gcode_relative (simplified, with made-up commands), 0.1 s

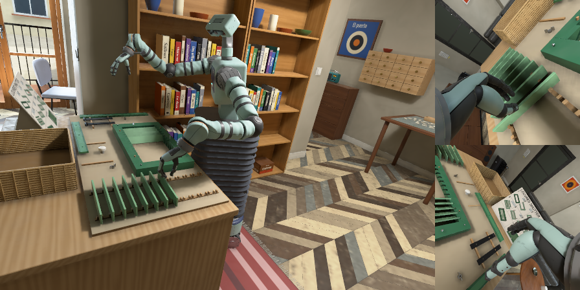R 613 -25 301, 0 0 -100, 70 72 0, 81, tips 13 -10 103, 18 89 104, 3 90 105. L 299 679 89, 0 0 -100, -91 -41 0, 14, tips 13 -26 104, 20 -52 105, 5 -53 105. Base. Camera 275 1520 600, -15 -90 -40, -99 11 13

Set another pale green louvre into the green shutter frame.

T2 G91 G1 X-0.5 Y0.0 Z-7.0 A0.0 B0.1 C-0.5 S18.4
